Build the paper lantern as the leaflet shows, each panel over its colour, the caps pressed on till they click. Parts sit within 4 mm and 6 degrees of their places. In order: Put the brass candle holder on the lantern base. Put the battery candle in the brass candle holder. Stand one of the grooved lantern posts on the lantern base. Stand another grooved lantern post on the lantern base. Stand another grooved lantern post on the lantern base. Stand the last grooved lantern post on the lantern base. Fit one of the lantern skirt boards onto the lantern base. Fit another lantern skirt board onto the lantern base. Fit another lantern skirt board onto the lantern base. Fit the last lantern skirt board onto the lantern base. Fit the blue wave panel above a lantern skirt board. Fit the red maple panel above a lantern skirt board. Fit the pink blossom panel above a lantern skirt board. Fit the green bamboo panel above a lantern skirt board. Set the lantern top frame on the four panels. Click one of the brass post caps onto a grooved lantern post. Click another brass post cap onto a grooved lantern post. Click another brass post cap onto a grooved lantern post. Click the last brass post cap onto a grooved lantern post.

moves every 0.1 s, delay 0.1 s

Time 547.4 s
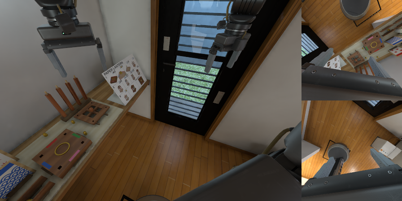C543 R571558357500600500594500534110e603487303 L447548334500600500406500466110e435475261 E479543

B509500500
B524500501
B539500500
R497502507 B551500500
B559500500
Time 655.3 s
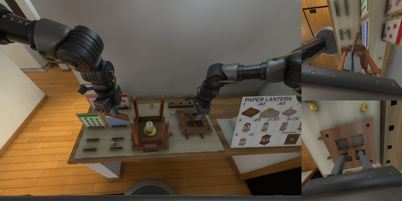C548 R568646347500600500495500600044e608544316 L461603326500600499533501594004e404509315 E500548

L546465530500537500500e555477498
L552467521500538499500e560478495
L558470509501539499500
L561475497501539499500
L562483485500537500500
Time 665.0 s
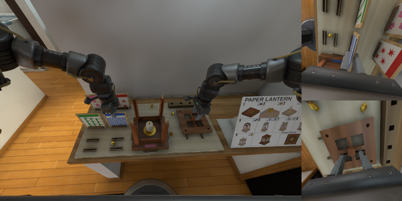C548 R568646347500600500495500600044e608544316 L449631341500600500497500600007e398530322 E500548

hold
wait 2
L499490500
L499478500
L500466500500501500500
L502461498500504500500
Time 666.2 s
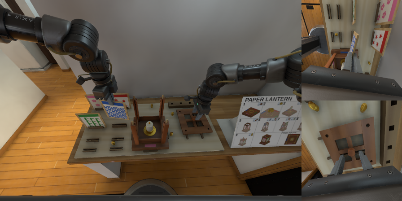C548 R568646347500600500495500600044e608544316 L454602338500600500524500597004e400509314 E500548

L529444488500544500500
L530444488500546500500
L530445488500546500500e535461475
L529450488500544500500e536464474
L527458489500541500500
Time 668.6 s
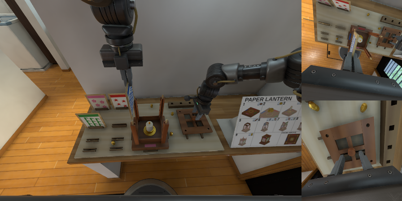C548 R568646347500600500495500600044e608544316 L480567328500600500600500503004e421484300 E500548

L498515500
L498512499
L499507500
hold
L499501500
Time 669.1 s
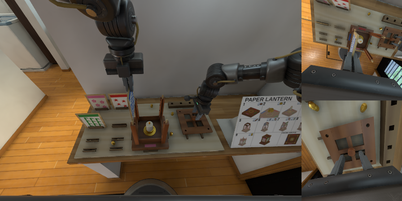C548 R568646347500600500495500600044e608544316 L480573328500600500600500503004e421487303 E500548

hold
hold
L498513500
L498527500e507510511
L499539500
L499542500
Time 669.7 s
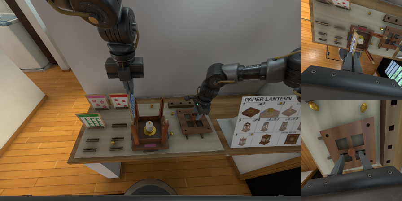C548 R568646347500600500495500600044e608544316 L480577328500600500600500503004e421490305 E500548

L499544500
L499544500
L499542500
L499538500e511521516
L499530500e510515511
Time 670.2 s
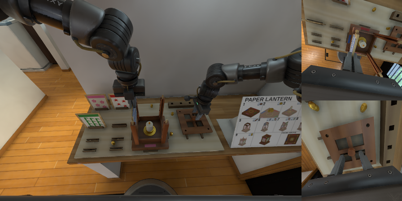C548 R568646347500600500495500600044e608544316 L480598328500600500600500503004e424502315 E500548

L499522500
L499516500
L499513499
L498508500
hold
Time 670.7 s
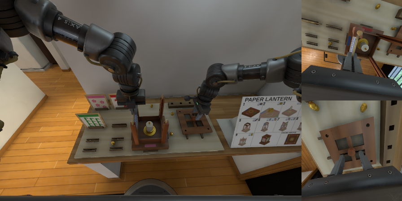C548 R568646347500600500495500600044e608544316 L480610328500600500600500503004e426508319 E500548

hold
hold
L499502500500499500516
hold
hold
hold
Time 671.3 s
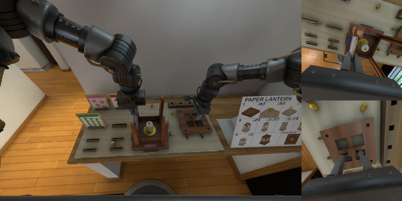C548 R568646347500600500495500600044e608544316 L480611328500600500600500503017e426509319 E500548

hold
hold
L498493501
L498479502
L495466506500495499500
L490460513500488499500
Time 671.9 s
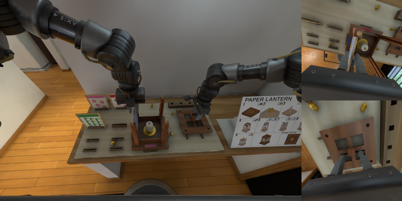C548 R568646347500600500495500600044e608544316 L480606328500600500600500504020e425507318 E500548

L483468523500478500510
L476483534500468500500e492495495
L470499542500460500500
L467512547500457500500
L466519548500455501500
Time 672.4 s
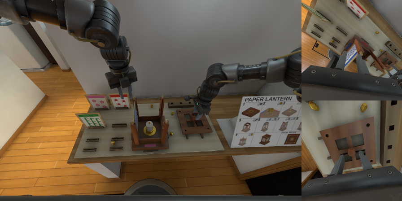C548 R568646347500600500495500600044e608544316 L471595341501600500590499544030e417502314 E500548

L466523549500454501500
L466525549501455500500
L466529549501455500500
L469534545501458500500e508532516
L474538537500465501500
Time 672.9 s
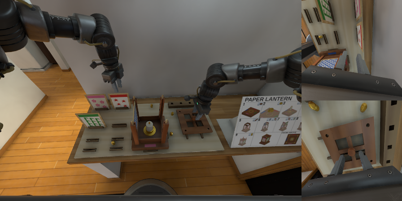C548 R568646347500600500495500600044e608543316 L454607368500600500526500597030e413517322 E500548

L482537526501476501500
L492531512501489500500
L498521504501497500500
L499512500
hold
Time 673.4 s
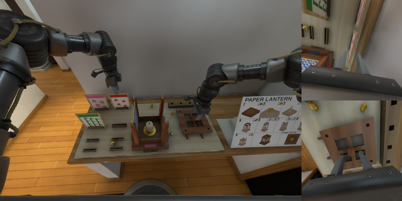C548 R568646347500600500495500600044e608544316 L448621377500600500497500600030e415530327 E500548

L499502500
hold
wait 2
L499510500
L499519500500499499500
L499522500
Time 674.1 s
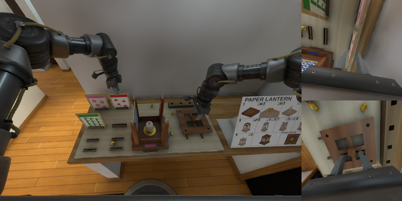C548 R568646347500600500495500600044e608544316 L448625377500600500497500600030e416531327 E500548

L499518501
L499512500
L499507499
hold
hold
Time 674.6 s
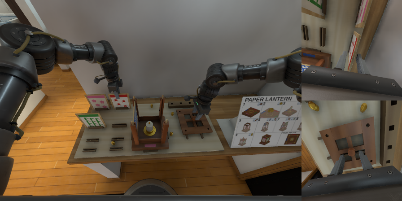C548 R568646347500600500495500600044e608544316 L448631377500600500496500600030e415537328 E500548

L499501500500500500470
hold
L500501500
hold
hold
hold
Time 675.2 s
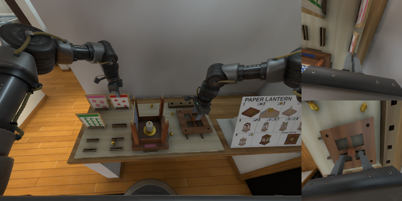C548 R568646347500600500495500600044e608544316 L448631377500600500496500600004e416537328 E500548

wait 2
L499490500
L499479500
L500470500
L503468497
L512461492
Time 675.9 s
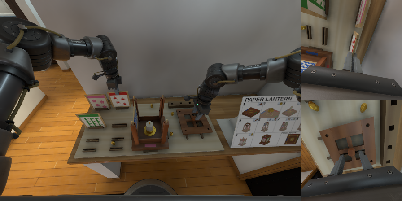C548 R568646347500600500495500600044e608544316 L448624377500600500496500600004e415532327 E500548

L522455486e513465491
L530451481
L533451478
L535452477
L536453477e528465486
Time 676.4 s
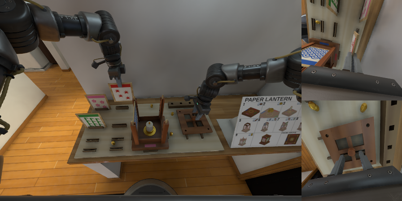C548 R568646347500600500495500600044e608544316 L457604371500600501496499600004e419517323 E500548

L536455477e531463483
L537455476e534464481
L538455476e536465478
L538455476e537468477
L537457476e538472476
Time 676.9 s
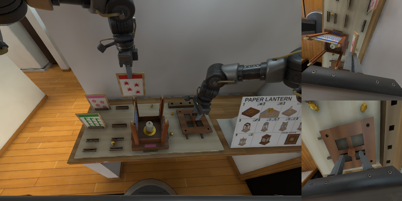C548 R568646347500600500495500600044e608544316 L478579358500600500496500600004e430499314 E500548

L536462477e538475475
L531474480e534481479
L525485484500501500500
L514501489
L506512495
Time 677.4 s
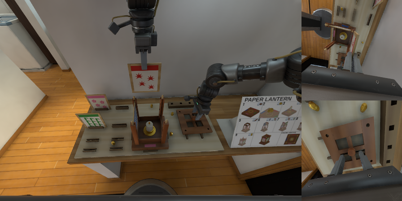C548 R568646347500600500495500600044e608544316 L493563348500600500496500600004e444488303 E500548

L500513499
L499508501
L499503500
hold
hold
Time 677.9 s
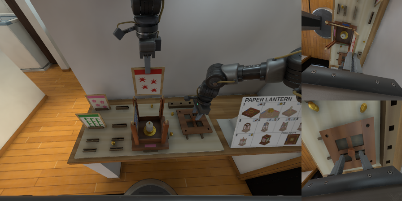C548 R568646347500600500495500600044e608544316 L497566346500600500497500600004e444490305 E500548

hold
hold
hold
hold
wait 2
L498506499
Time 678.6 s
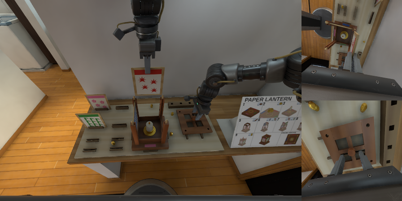C548 R568646347500600500495500600044e608544316 L497566346500600500497500600004e444490305 E500548

L497511499
L497515499
L498516500
L499515500
L499512500
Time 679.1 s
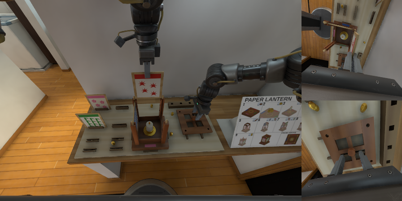C548 R568646347500600500495500600044e608544316 L496572345500600500497500600004e443492307 E500548

hold
hold
hold
L499514500
L499527500
L498539500
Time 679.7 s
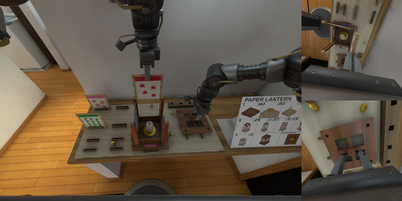C548 R568646347500600500495500600044e608544316 L496574346500600500497500600004e442495309 E500548

L498542500
L499544500e504524515
L499544499e506524514
L499542499e507524513
L499539500e506523512
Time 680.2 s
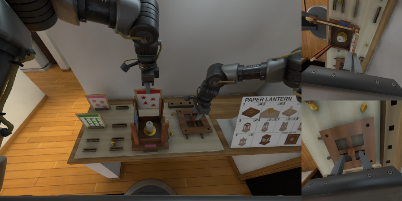C548 R568646347500600500495500600044e608544316 L496595345500600500497500600004e441506317 E500548

L499531500e507518509
L499523500
L499515499
L499512499
L499508500
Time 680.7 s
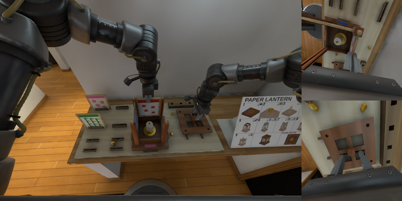C548 R568646347500600500495500600044e608544316 L496609345500600500497500600004e442515322 E500548

hold
L499502500
hold
hold
L499502500500500500516
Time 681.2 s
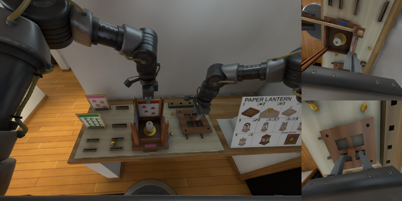C548 R568646347500600500495500600044e608544316 L496611346500600500497500600004e442516323 E500548

hold
hold
hold
L499499500
L499489500
L498477500
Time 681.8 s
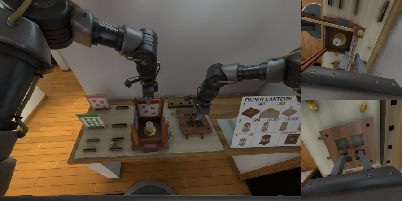C548 R568646347500600500495500600044e608544316 L496611345500600500497500600020e442516322 E500548

L494468501
L487467503500499500510
L472474509
L455484515e473487493
L442495519e464493495
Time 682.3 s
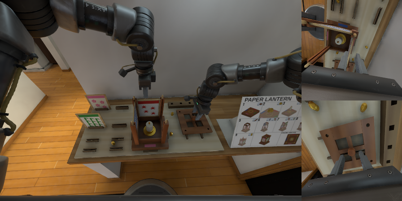C548 R568646347500600500495500600044e608544316 L491598347500600501496499600029e437508319 E500548

L436503521e462498497
L435510521e463504499
L435514521e465507499
L436516521e465515501
L436517522500501500500e465520502
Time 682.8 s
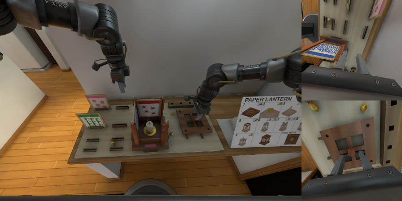C548 R568646347500600500495500600044e608544316 L462599358500600500496500600030e416507318 E500548

L437519522e466526503
L437520521500500500500
L438522520e474525501
L440523520e480524502
L445527518e484525503
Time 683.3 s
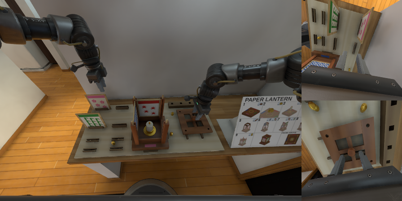C548 R568646347500600500495500600044e608544316 L431608369501600500497500600030e398519318 E500548

L453528516e488527504
L469528510
L485524505
L496516502
L500508500
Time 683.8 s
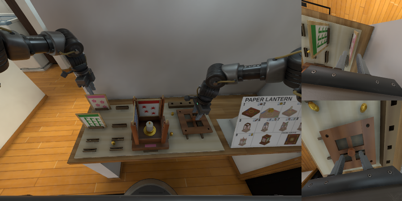C548 R568646347500600500495500600044e608544316 L412621375501600500497500600030e392531319 E500548

L500504500
hold
hold
hold
hold
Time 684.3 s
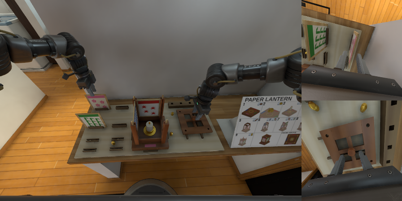C548 R568646347500600500495500600044e608544316 L412623375500600500497500600030e391533320 E500548

L499509500
L499518500
L498522500
L499519501
L499512501e501512503
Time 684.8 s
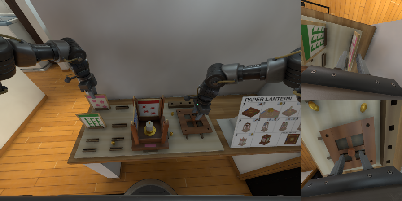C548 R568646347500600500495500600044e608544316 L412629375500600500497500600030e391536321 E500548

L500507500
hold
L499502500
hold
L499501500500500500470
L499501500
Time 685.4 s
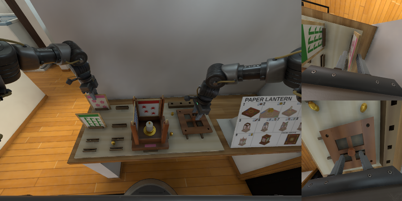C548 R568646347500600500495500600044e608544316 L412631376500600500497500600030e391540321 E500548

hold
hold
hold
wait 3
L499489500
L499477500
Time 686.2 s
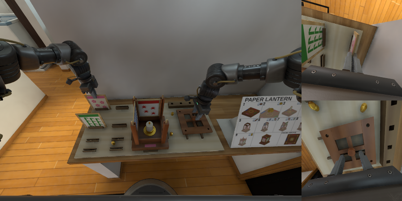C548 R568646347500600500495500600044e608544316 L412631376500600500497500600004e391540321 E500548

L499469500
L501467499
L506459495
L512451491
L522446484e508456488
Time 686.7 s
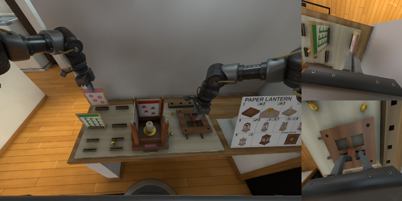C548 R568646347500600500495500600044e608544316 L413616375500600500497500600004e390531319 E500548

L531447477e513451486
L538451471e515453485
L543456468e517457484
L545461466e520460485
L546463465e522464486
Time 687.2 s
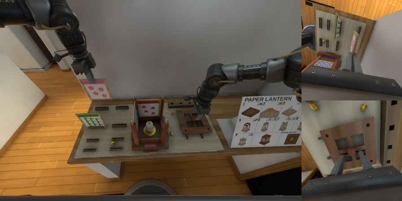C548 R568646347500600500495500600044e608544316 L428590363500600501497499600004e394510311 E500548

L548465464e525464485
L549467463e527467486
L550469463e528472489
L551471463e530477491
L551472463e535473486
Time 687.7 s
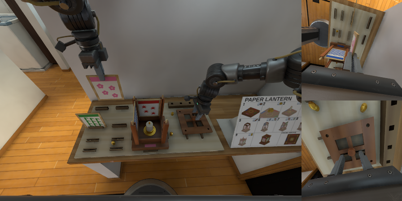C548 R568646347500600500495500600044e608544316 L452573345500600501497499600004e403493304 E500548

L552473462e538473483
L553475460e539476485
L554477459
L554483460
L552490462
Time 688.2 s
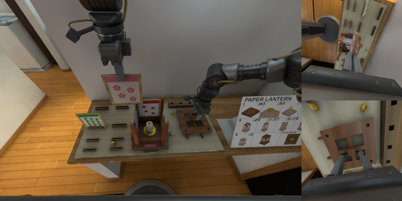C548 R568646347500600500495500600044e608544316 L477559326500600501497499600004e418482296 E500548

L545503468
L535514475
L520522485
L508523493e514508510
L500517499
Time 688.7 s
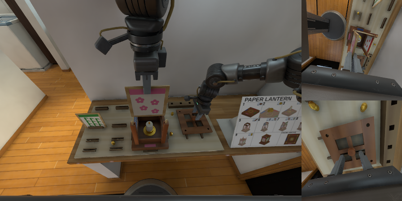C548 R568646347500600500495500600044e608544316 L497561311499600500497500600004e432482297 E500548

L499509500
L499503500
hold
hold
hold
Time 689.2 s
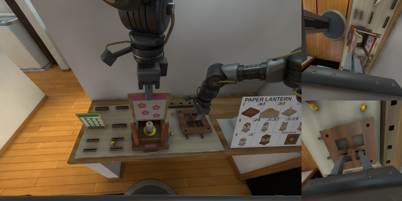C548 R568646347500600500495500600044e608544316 L498566311500600500497500600004e433483299 E500548

hold
hold
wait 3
L498506500
L498512499500501500500
L498516499
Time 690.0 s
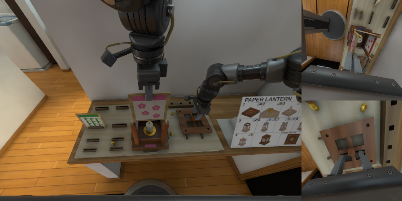C548 R568646347500600500495500600044e608544316 L497567311500600500497500600004e433484300 E500548

L498516500
L499514500
L499512500
hold
hold
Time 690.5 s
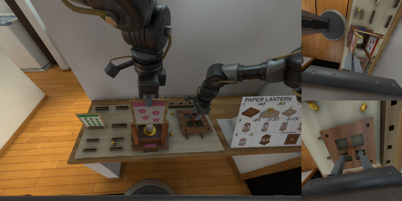C548 R568646347500600500495500600044e608544316 L497574310500600500498500600004e434487303 E500548

hold
L499513500
L499527500
L498539500
L498542500e514522517
L499544500e516523517
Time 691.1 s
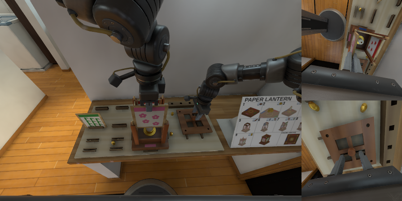C548 R568646347500600500495500600044e608544316 L497582310500600500498500600004e435492308 E500548

L499544499e517525517
L499542499e517525517
L498539500
L499530501
L499522500
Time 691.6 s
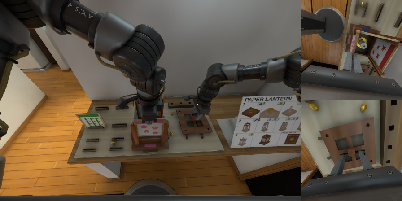C548 R568646347500600500495500600044e608544316 L497603310500600500498500600004e441504316 E500548

L499515500
L498512499
L499508500
L499504500
L499502500
